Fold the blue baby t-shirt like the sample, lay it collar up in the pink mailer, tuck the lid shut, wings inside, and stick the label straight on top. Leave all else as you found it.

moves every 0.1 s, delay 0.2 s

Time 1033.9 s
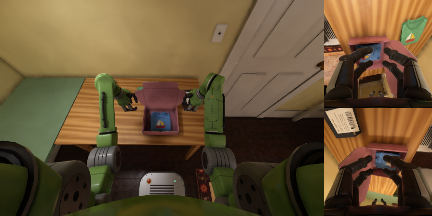C558 R538656353474594520499521402023t518481647i518519647m482520647r482481647e549622267 L456656354526594520501479598024t518520646i518480646m482480646r482519647e446623269 E500557

R482510500509499496500t500506498i500491497m500491497r500509497e494506484 L521510500509502503500t500499500i500502500m500501500r500499500
R477514500511499496500t500501500i500498500m500498500r500502500e494508479 L526513501511502504500t500495499i500507498m500507498r500493498e504511490
R475515501512498496500 L528516501512501504500t500499500i500502500m500502500r500499500
R476517502513498496500 L527517502513501504500t500497499i500505499m500505499r500495499
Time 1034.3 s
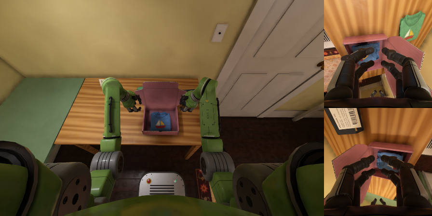C558 R531660354479593530502531405009t518487646i518512645m482512645r482488645e547624261 L464660355522593529505469595015t518515646i518484646m482484646r482515646e449627263 E500557

R478519503513498496500 L525519502513502504500t500501501i500499501m500499501r500502501
R479520503513498496500i500501500r500499500 L523520503513502504500
R481521504512498496500 L521521504512502504500
R482522504512499496500 L519521504512501504500
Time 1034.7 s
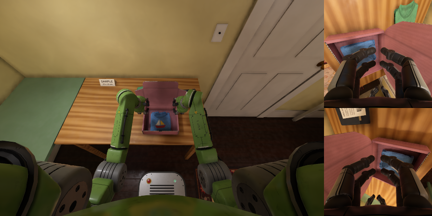C558 R521668356484587546508548412012t518486647i518514647m482514647r482486647e546630253 L475668357518587546509452587011t518514647i518487646m482487646r482513646e451634255 E500557

R483523504511500497500 L518523504511500503500
R484524505510500499500 L517525505510499502500
R486526506509501499500 L515526506509499501500
R488528507509501499500 L514528507509499500500
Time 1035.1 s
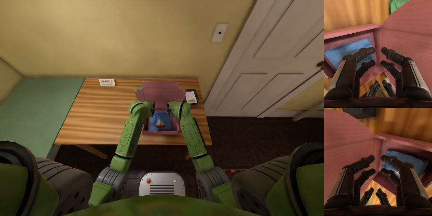C558 R513679360488579560511561422013t518485647i518515647m482514647r482485646e546634249 L484679360513579560513439578013t518514647i518486646m482486646r482514647e451638250 E500557

R490529507508501499500 L511529507508499500500
R492529506507501499500 L509529506507499501500
R494529506506501500500 L506530505505499500500
R496529505 L504529505504499499500
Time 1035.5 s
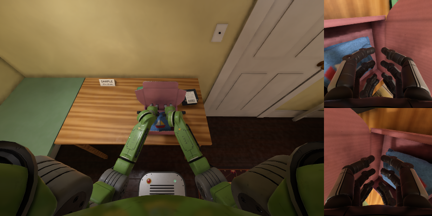C558 R509690363490573567511568428013t518485647i518515647m482514647r482485646e545638249 L488690363512573567513432572013t518514647i518486646m482486646r482514647e451641249 E500557

R498524504 L502523504
R500517502501500500500 L500517502
R500508501 L499509500500500500500
hold
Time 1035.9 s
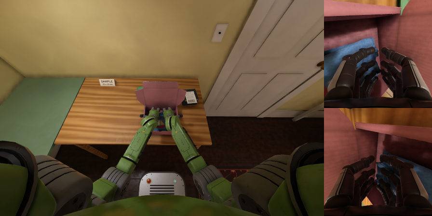C558 R508701365490571570510570430013t518485647i518514647m482514647r482485646e544640251 L489701365512571570511429570012t518514647i518486646m482486646r482514647e452642251 E500557

Rm500501500 L500500499
hold
hold
Rm500502500
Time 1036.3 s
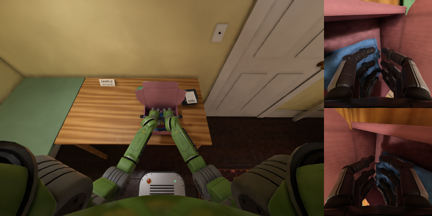C558 R508701365490571570510571430013t518485647i518514647m482513646r482485646e544640252 L489701365512571570512429570012t518514647i518486646m482486646r482514647e452642252 E500557

L499500500
R500500500 L499500500
Lm500499501
Rm500502501 Li500499501
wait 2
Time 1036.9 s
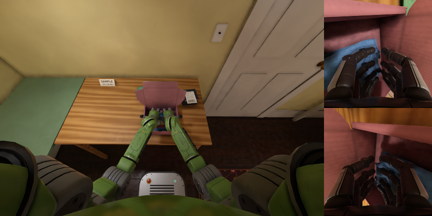C558 R508701365490571570510570430013t518485647i518514647m482515647r482485646e544640252 L489701365512571570512429570013t518514647i518485647m482485647r482514647e452642252 E500557

R502500501e499495503 L498501501500499500500e501495503
R503501503500501500500 L496501503
R503501504500502500500 L495501504500498500500i500499500
R504501503500503500500 L495501504500498500500
R504500503 L495500503500498500500m500499500
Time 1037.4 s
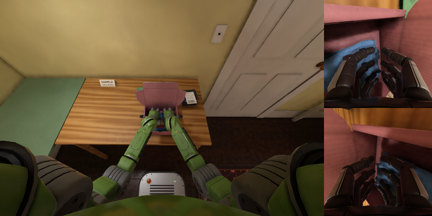C558 R509703367491571570509570429013t518485647i518514647m482515647r482485646e543640254 L487703367510571570510429570013t518514647i518486647m482486647r482514647e453642253 E500557

R505501503501502500500m500501500 L495500503500498500500m500499499
R505500503501503500500 L495500503501497500500i500499499
R505500503 L494501502501497500500
R505500502500502499500 L494500501500498501500
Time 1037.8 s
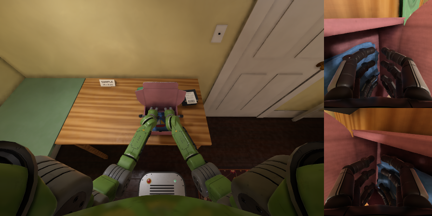C558 R511703368494571570506571430013t518485647i518514647m482514646r482485646e543640254 L485703368508571570507429570013t518514647i518485647m482486646r482514647e453642254 E500557

R505500501500503499500 L494500501500498501500
R504500501m500501501 L496500501i500499501m500498501
Li500500501
hold
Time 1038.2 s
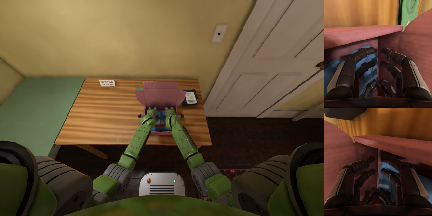C558 R513703369496571570504570429013t518485647i518514647m482514646r482485646e543640255 L483703369506571570506429571013t518514647i518485646m482486646r482514647e453642254 E500557

Lm500498501
hold
Lm500498501
hold
Lm500498501
hold
Rm500502500
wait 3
R500494499 L499494499
R500487498 L499487498500500500500
R501479496499499501500 L498479497498501499500
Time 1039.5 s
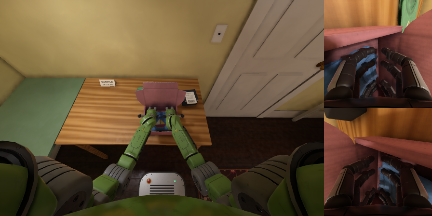C558 R513702369496571570504570429013t518485647i518514647m482515647r482485646e543640255 L483702369506571570506429571013t518514647i518485647m482485647r482514647e453642254 E500557

R502473494497498502500m500499500 L497473496497501498500m500501500
R503470493495498502500 L496471493495502498500
R503471493493498502500 L496471492493502498500
R505472493491498503500 L494471493492502497500
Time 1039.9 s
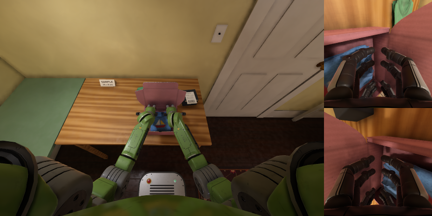C558 R514692367493574567504568426013t518485647i518514647m482515647r482485646e544638252 L482692367509574567506433574013t518514647i518485647m482485647r482514647e452641252 E500557

R507473493490498503500 L492472493491502497500
R509474492490498503500 L489474492490502497500
R511475491491498503500 L488475491490502497500
R510479492492498502500 L489479492492502497500
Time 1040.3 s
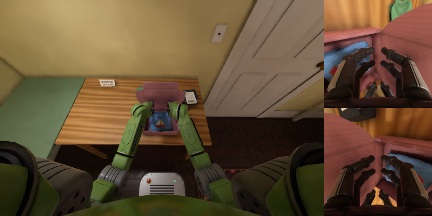C558 R517681363488582556504557418013t518485647i518514647m482515647r482485646e545635253 L478681363514581556505443582013t518514647i518485647m482486647r482514647e451637253 E500557

R508485493494499502500 L492485494494501498500
R505492496 L496492496
R502497499499500500500
hold
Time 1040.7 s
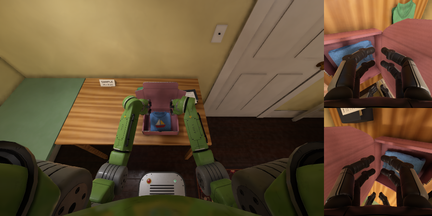C558 R520674360484585549503551414013t518485647i518514647m482515647r482485646e545632255 L475674361517585549505450586013t518514647i518485647m482486647r482514647e451635255 E500557

hold
R504494498497500502500t500497500i500503500m500503500r500497500 L495494499498501498500t500502500i500498500m500498500r500502500
R510487497495499503500t500494500i500507500m500506500r500494500 L489486497495501497500t500507500i500494500m500493500r500507500
R516479497493499505500t500494500i500506500m500506500r500494500 L482479497492501495500
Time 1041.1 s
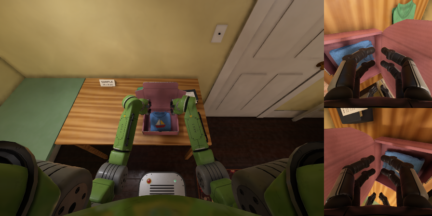C558 R521672360482587547503548412016t518484647i518516647m482516647r482484646e545632255 L473673360519586547505452587015t518515647i518484647m482485647r482515647e451635256 E500557

R520474497490499507500 L478474498490501493500r500505500
R521471499489499508500 L477472499489501492500
R521471501489499508500 L477472500489501493500
R523470502488499508500 L477470502488501492500
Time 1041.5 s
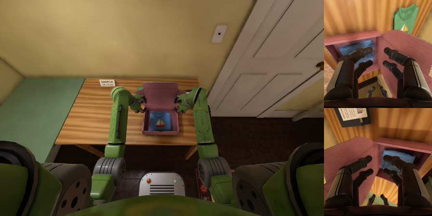C558 R528663359474590536500538407026t518479647i518521647m482521647r482479646e547627262 L466663360527589536502462593026t518521647i518480647m482479647r482521647e449629264 E500557

R524469503488499508500 L476468503487501491500
R523469506488498508500 L476469506487502491500
R521471509487498508500 L479472509488502492500
R514479516488498508500 L486479516489502493500
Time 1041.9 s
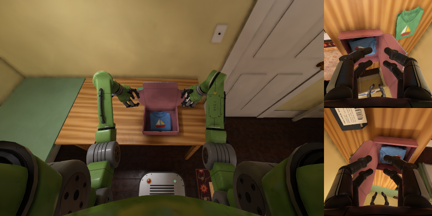C558 R539649361460590518499519402026t518479647i518521647m482521647r482479646e552618275 L455649362541590517500482598026t518521647i518479647m482479647r482521647e443618277 E500557

R507488523490499507500 L493488523490502494500
R502494532491500505500 L498494532491501495500
R500497536493500503500 L501497535492500496500
R497502524496500502500 L504501524495499498500
